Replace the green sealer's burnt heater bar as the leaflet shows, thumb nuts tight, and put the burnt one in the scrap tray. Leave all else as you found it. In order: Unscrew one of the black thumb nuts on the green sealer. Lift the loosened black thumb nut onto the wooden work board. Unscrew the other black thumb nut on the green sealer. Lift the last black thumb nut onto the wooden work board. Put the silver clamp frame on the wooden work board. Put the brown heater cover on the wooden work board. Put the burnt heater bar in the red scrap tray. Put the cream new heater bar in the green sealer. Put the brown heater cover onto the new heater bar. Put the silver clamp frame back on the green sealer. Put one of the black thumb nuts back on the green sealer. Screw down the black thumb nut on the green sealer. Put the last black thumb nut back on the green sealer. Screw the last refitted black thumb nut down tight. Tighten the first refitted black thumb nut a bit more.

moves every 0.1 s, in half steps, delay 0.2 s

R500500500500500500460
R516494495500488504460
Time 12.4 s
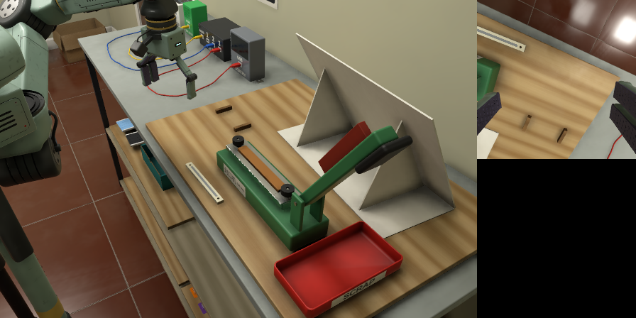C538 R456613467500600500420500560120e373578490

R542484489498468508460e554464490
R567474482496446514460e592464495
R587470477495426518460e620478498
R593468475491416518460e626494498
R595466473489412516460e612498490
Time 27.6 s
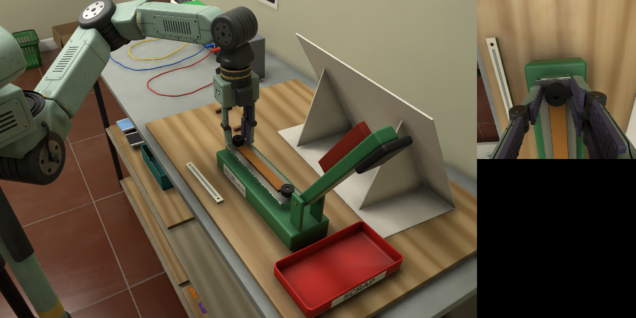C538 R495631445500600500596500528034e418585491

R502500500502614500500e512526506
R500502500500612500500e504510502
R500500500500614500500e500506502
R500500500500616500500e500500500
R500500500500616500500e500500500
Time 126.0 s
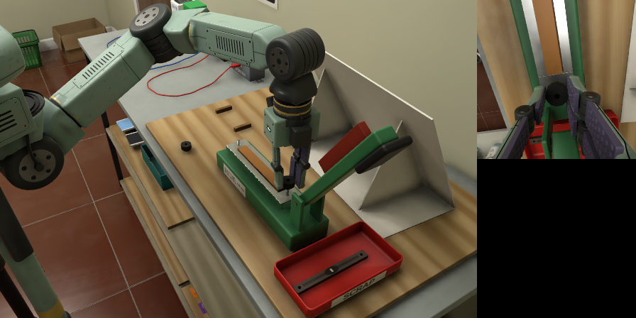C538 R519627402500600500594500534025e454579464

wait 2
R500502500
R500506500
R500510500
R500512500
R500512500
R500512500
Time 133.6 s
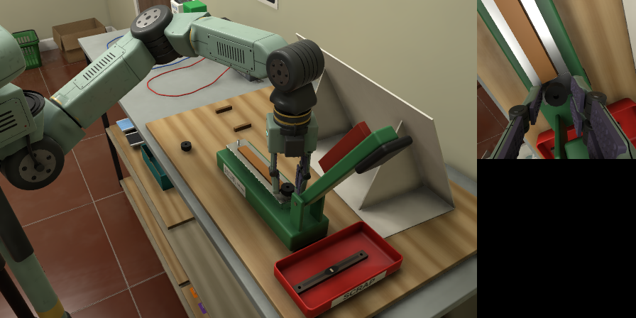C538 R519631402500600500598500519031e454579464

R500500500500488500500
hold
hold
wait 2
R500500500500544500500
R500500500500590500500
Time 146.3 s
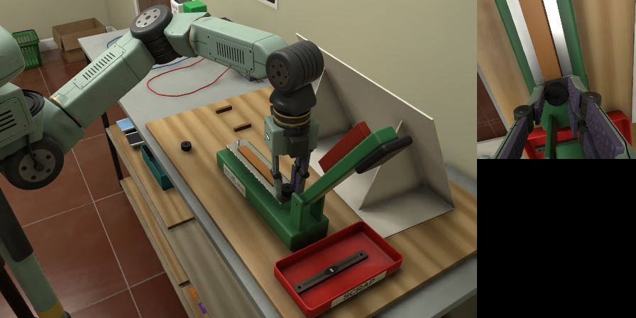C538 R519631402500600500595500532026e455581465

hold
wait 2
R500500500500546500500
R500500500500590500500
R500500500500608500500e514534506
R500500500500610500500
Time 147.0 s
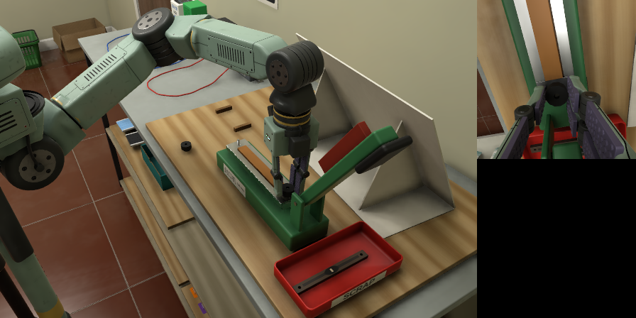C538 R519631402500600500599500513025e456583465

R500500500500612500500
R500500500500610500500
R500500500500612500500
R500500500500612500500e504514502
R500500500500610500500e500500500
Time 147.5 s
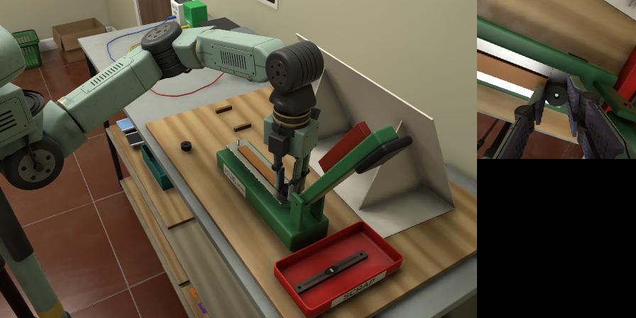C538 R519631402500600500564500423025e459591466

R500500500500614500500
R500500500500612500500
R500500500500612500500e500494498
R500500500500612500500
R500500500500610500500e500500500
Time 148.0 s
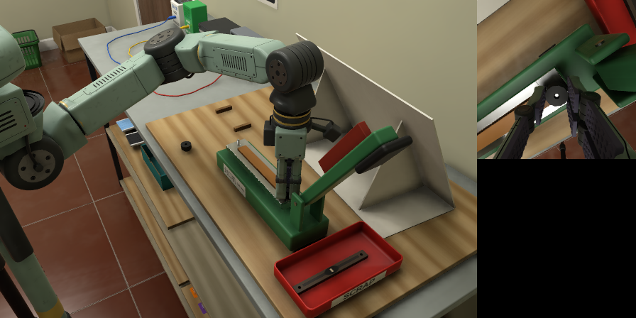C538 R519631402500600500468500405025e459592466

R500500500500612500500e498496500
R500500500500610500500
R500500500500612500500e502504500
R500500500502612500500e498490498
R500500500502612500500
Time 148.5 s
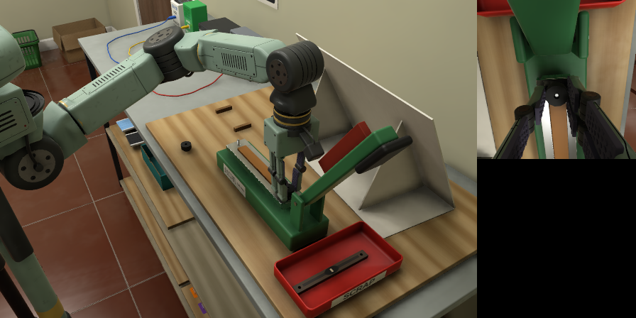C538 R519632402500600500403500476025e459592466

R500500500500612500500
R500500500500612500500e498496500
R500500500500612500500
R500500500500612500500e502504500
R500500502500612500500e498494500
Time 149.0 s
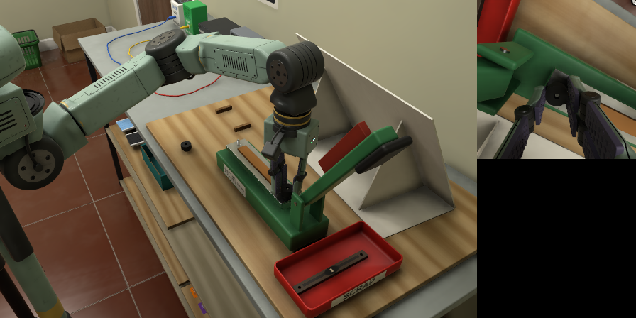C538 R519632402500600500428500570025e459591466

R500500500500610500500e496492500
R500500500500614500500
R500500500500612500500
R500500500500604500500
R500500500500566500500
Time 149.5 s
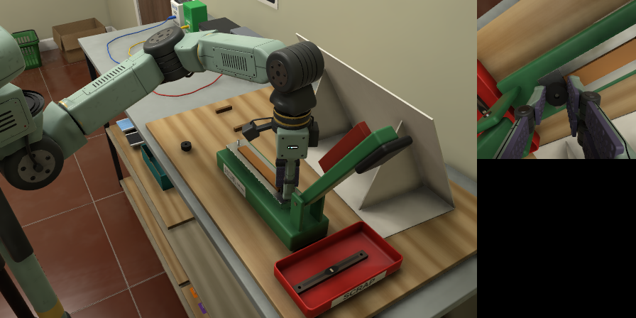C538 R519632402500600500522500597025e460593466

hold
hold
hold
R500500500500500500512
hold
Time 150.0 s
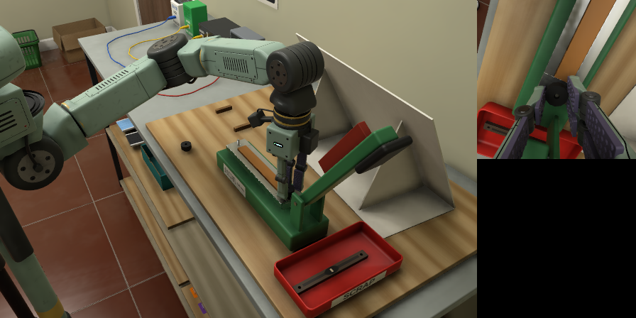C538 R519632402500600500558500582025e460595466

hold
hold
hold
hold
R500494500
R500482500
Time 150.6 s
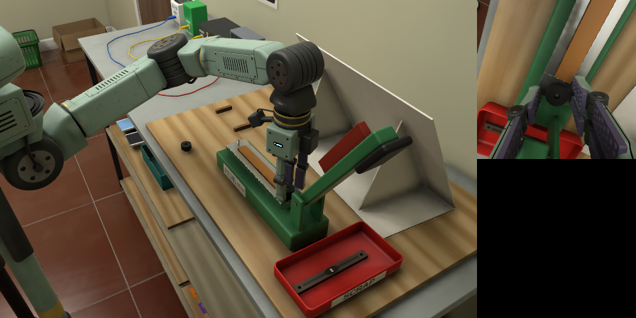C538 R519632402500600500558500581038e460595466

R496468506500486500500
R487460516500464500500
R467460533500436500500
R448468552500414500500
R434480564500400500500
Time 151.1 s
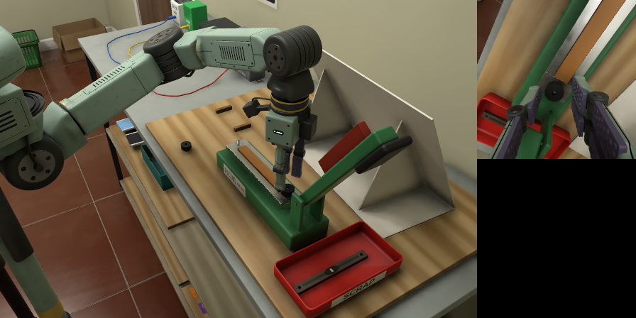C538 R516624405500600500536500593038e457590468

R430494568500398500500
R426504570500394502500
R424510570498394502500
R424516570498394500500e390472550
R422520573500394500500
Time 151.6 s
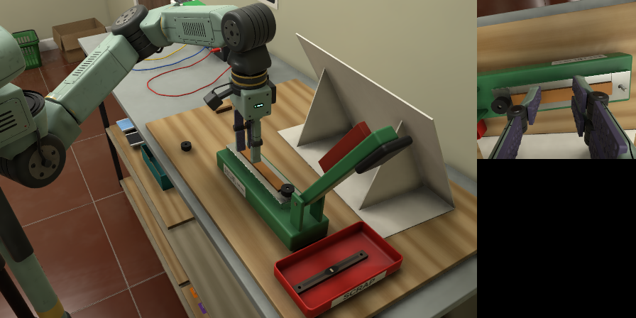C538 R498622423501600500447500585038e434583484

R422524573500394502500
R426528572498396502500e397512535
R430532576498398502500e399522531
R435536578500398502500
R435540580500396502500e392510512
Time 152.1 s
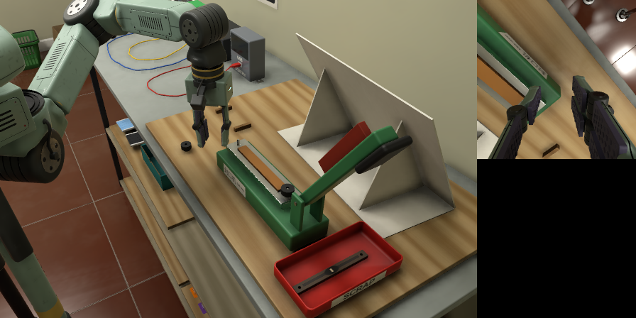C538 R478629442501600500400501505038e405582494

R437542578500398502500e400530513
R442542574500404500500e408526505
R456534559500422500500
R471522539500448502500
R487510518500476502500
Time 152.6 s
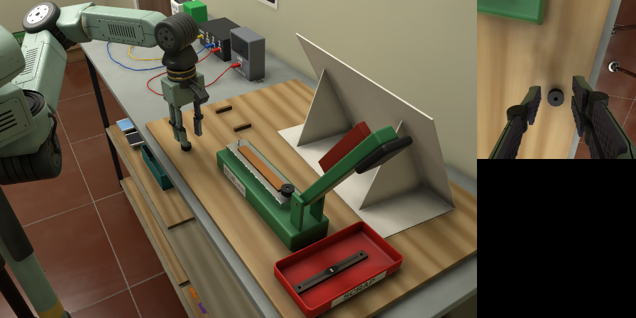C538 R463639461501600500431500427038e379586495

hold
R500500500502500500500
hold
hold
R500516500
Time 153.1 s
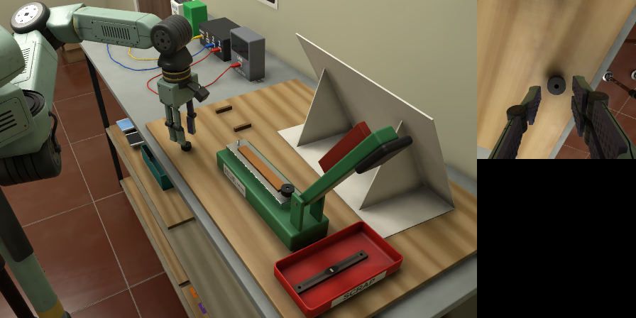C538 R461641464500600500440500420038e376585494

R500532500
R500538500
R500528500500500500484
R500516500
hold
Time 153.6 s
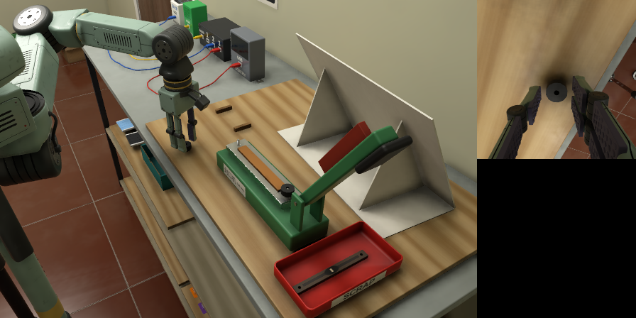C538 R461647464500600500440500420038e377588495

R500502500
hold
hold
hold
hold
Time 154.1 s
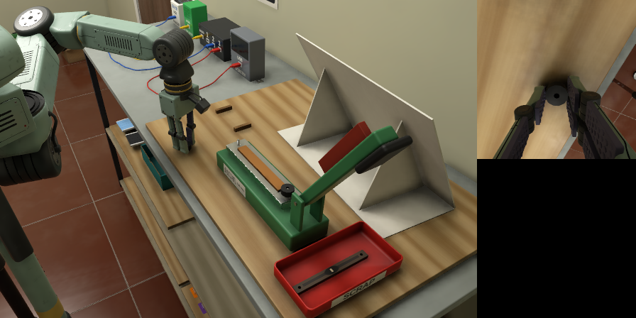C538 R461648464500600500440500420025e377588496

R500496500
R502486498500494500500
R506468496500464500500e506484496
R514452492500430500500e516480495
R522444487500408500500e528482497
R529442483498400500500e536480497
R535446479498400500500e544482499
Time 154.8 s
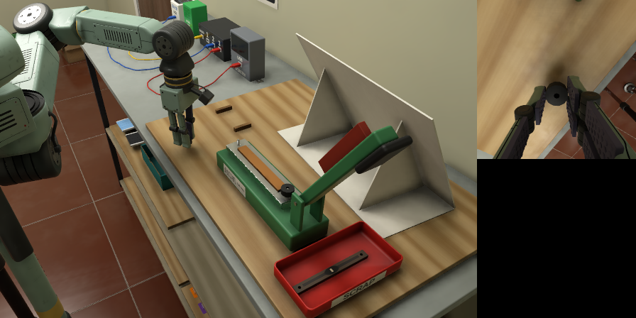C538 R463640463500600500470500405025e380584495

R539448477500398500500e552488500
R541454477500400500500e550480494
R543456475500400500500e552474488
R547460470500396498500e560482490
R551466468502398498500e564490492
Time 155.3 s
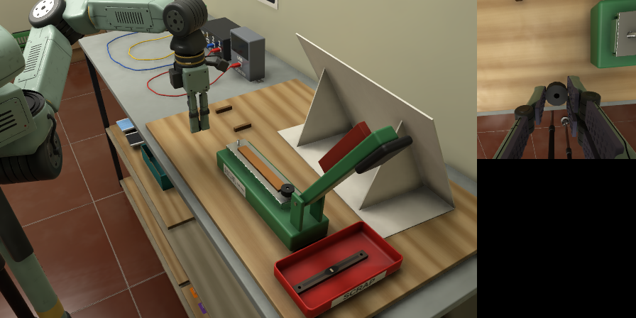C538 R473627457500600500558500418025e393579493

R553474470500398500500e566488488
R555482468500398500500e568490486
R555496470500400500500e566506490
R555510472500398500500e558500486
R543524481498408500500e538494487
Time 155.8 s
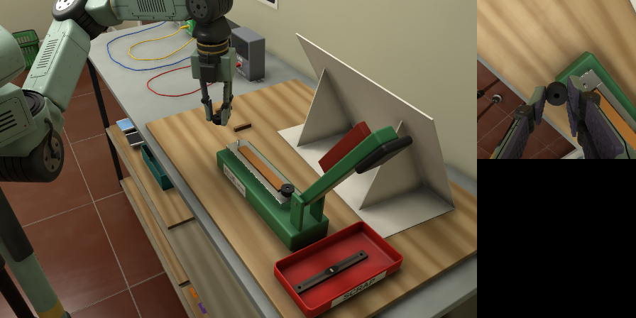C538 R486619449500600501600500496025e410577490

R528532487500424498500e526508497
R514530494500456498500e514522508
R504524498e506518508
R500510500500498500500e500506504
hold
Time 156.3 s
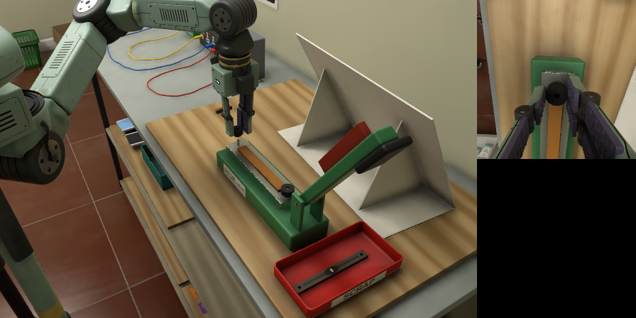C538 R495626445500600500583500556025e417579489

hold
R500502500
hold
R500504500
R500506500
R500508500
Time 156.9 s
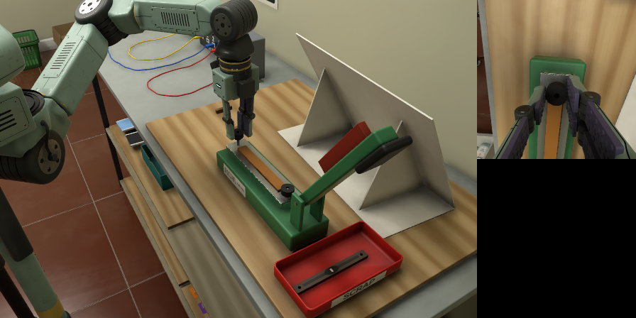C538 R495627445500600500583500556025e417579489

R500508500
R500510500
R500510500
R500508500
R500508500
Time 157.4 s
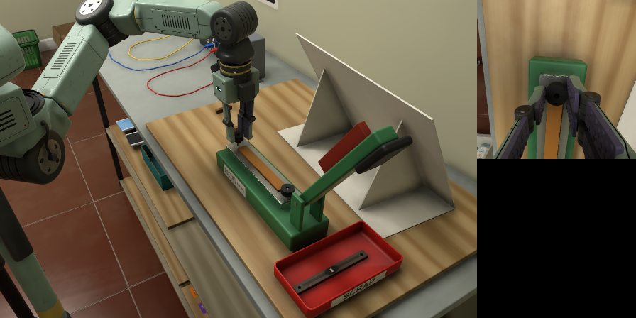C538 R495629445500600500583500556025e417580490

R500508500
hold
R500500500
hold
hold
hold
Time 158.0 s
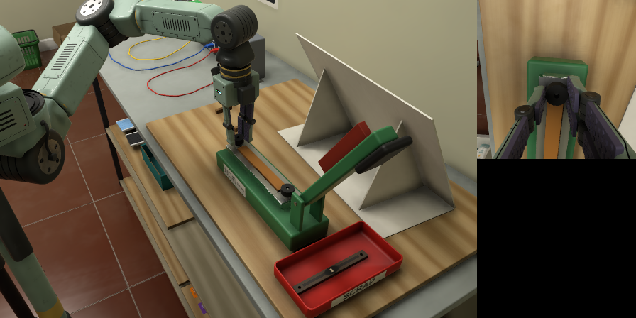C538 R495631445500600500583500556025e417581490

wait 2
R500500500500544500500
R500500500500588500500
R498500500500612500500
R498500500500612500500e514548514
R500500500498610500500e512538510
R500500500498610500500e504512502
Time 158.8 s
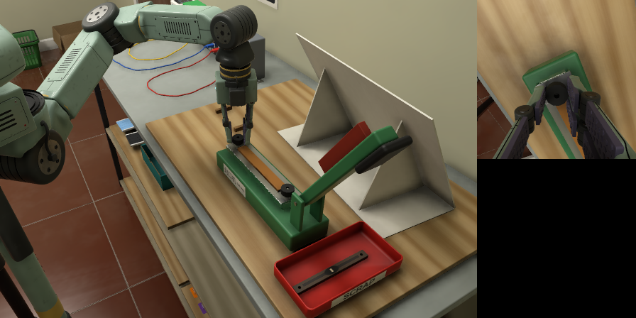C538 R495631445500600501599500488025e420588492

R500500500500610500500e500500500
R500500500500614500500e498492498
R500500500500612500500
R500500500500612500500e500500500
R500500500500612500500
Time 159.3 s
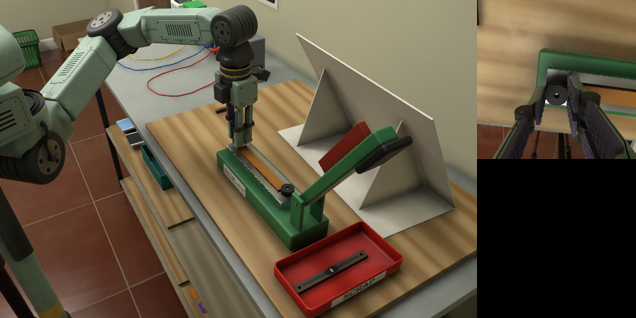C538 R495631445500600500543500410025e421590493

R500500500500612500500e498498500
R500500500500612500500e498498500
R500500500500612500500e496490498
R500500500500612500500e500498500
R500500500500610500500e502508502
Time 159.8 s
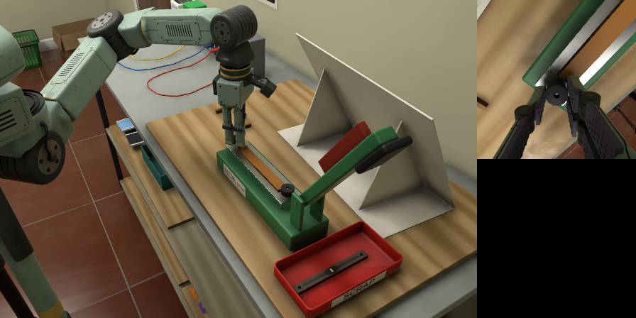C538 R495631445500600500445500416025e421590493

R500500500500612500500e502498498
R500500500500612500500e502498498
R500500500500610500500e498492498
R500500500500612500500
R500500500500612500500e500498500
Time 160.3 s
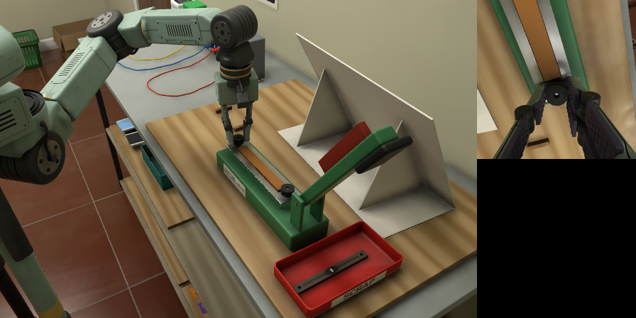C538 R495631445500600500400500501025e421590493

R500500500500614500500e502502500
R500500498500612500500e500500500
R500500498500610500500e502502500
R500500498500612500500e498492498
R500500500500610500500e498498500
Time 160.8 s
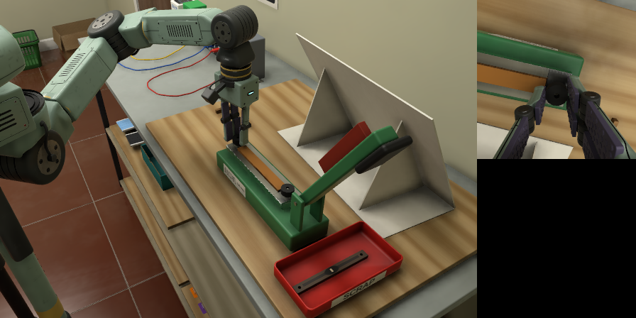C538 R495631445500600500449500586025e421590493

R500500500500612500500
R500502500500600500510
R500502500500546500509
R500500500500478500500
R500500500500428500500e486466494
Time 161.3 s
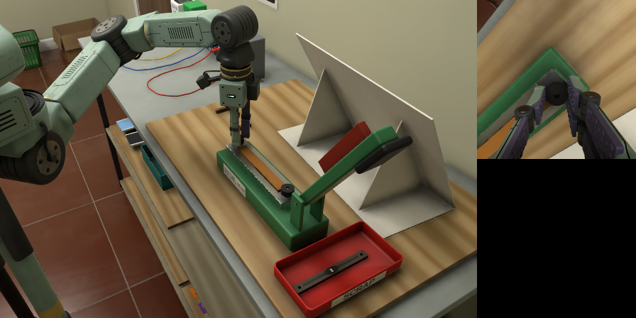C538 R495631445500600500528500596029e422594493

R500500500500402500500
R498500500500390500500
R498500500500386500500
R500500500500390500500
R500500500500390500500e494486496
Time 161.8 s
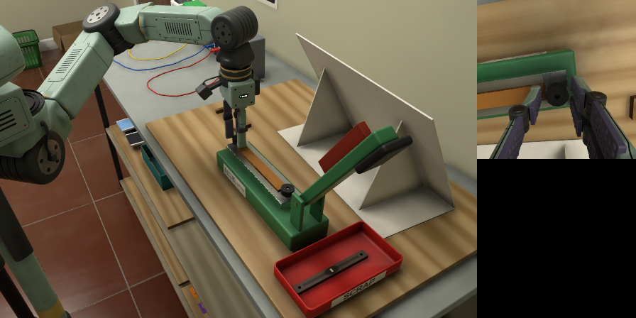C538 R495631445500600500446500584034e419584491

R500498500500388498500e496492498
R500500500500390500500e500504502
R500500500500390500500e498496498
R500500500500388500500e500504502
R500500502500386500500e500502502
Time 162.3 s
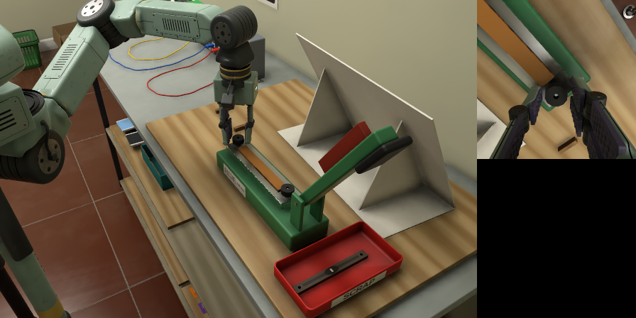C538 R495631445500600500400500501034e418581490

R500500500500386500500e502508504
R500500500500388500500e500500500
R500500500500388500500e500502500
R500500500500390500500e498496498
R500500500500390500500e500502500
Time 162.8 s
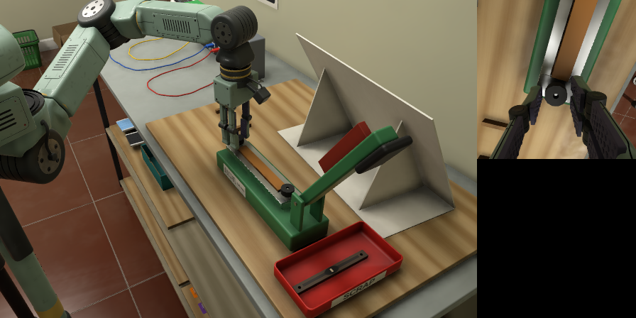C538 R495631445500600500448500415034e418582491

R500500500500388500500e498498500
R500500500500388500500e500504502
R500500500500388500500e500496498
R500500500500388500500e500500500
R500500500500388500500e500496498
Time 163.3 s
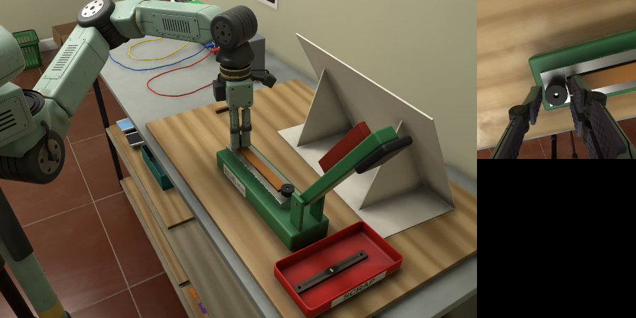C538 R495631445500600500544500410034e418582491

R500500500500388500500e502502500
R500500500500390500500e500498500
R500500500500390500500e502502500
R500500500500390500500e500496498
R500500500500392500487e502504500
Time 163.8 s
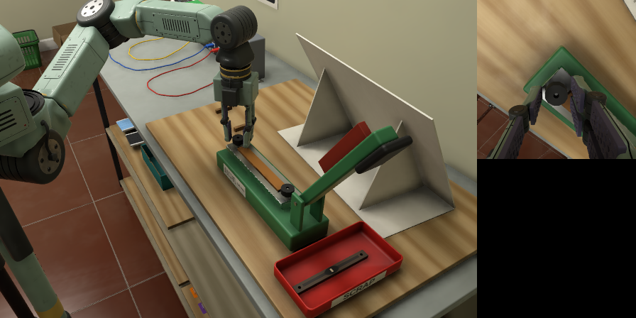C538 R495631445500600500600500490034e417581491

R500500502500412500500
R500500500500436500500
R500500500500466500500
R500500500500486500500
hold
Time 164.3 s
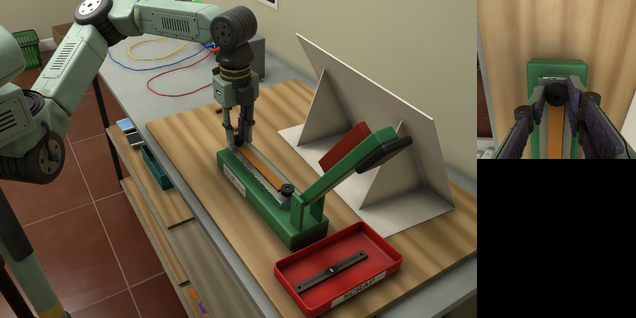C538 R495631445500600500583500556026e417579490

hold
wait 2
R502500500500546500500e510526510
R502500500500592500500
R500500500500612500500
R500500500500610500500
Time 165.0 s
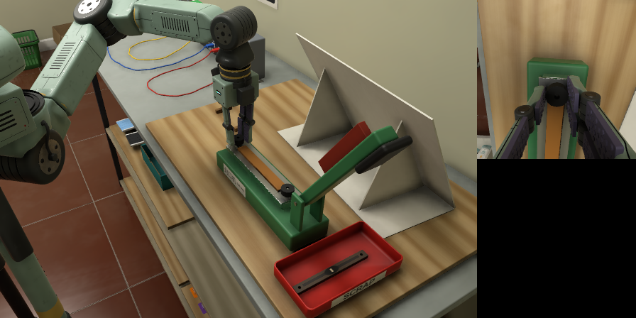C538 R495631445500600500592500538025e418583491

R500500498500612500500
R500500498498614500500e508518504
R500500498498612500500
R500500498500612500500e502504500
R500500498500612500500e500500500
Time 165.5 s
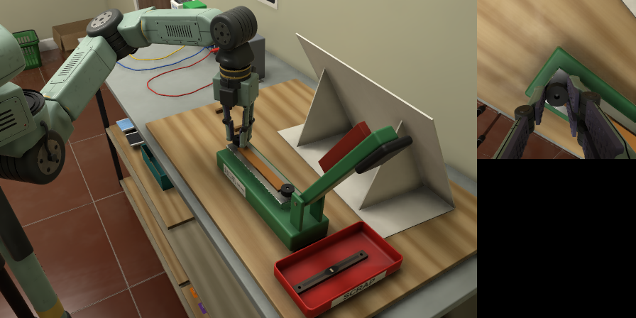C538 R495631445500600500581500442025e421590493

R500500498500614500500e498492498
R500500498500612500500e500496498
R498500498500612500500e502504500
R498500498500612500500e498498500
R498500498500612500500
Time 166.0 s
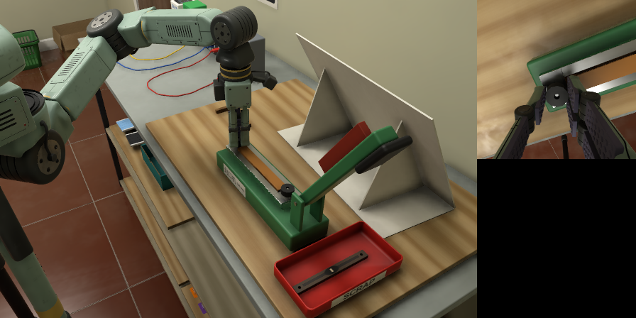C538 R495631445500600500494500400025e421590493

R498500500500610500500e502498498
R498500500500610502500e502496498
R498500500500610500500e496490498
R498500500500612500500
R498500500502612500500e500500500
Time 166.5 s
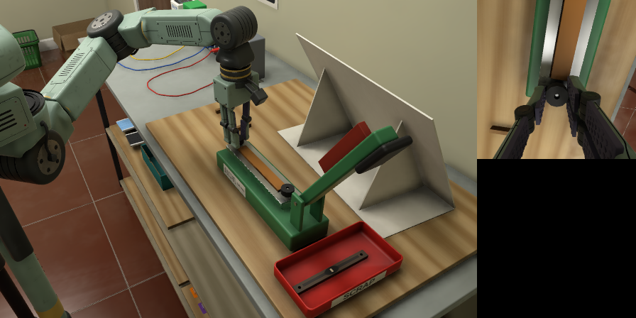C538 R495631445500600500412500452025e420590493

R498500500502614500500e500496498
R498500500500612500500e502502500
R498500500500614500500e500500500
R500500500500612500500e502496498
R500500502500610500500e498492498
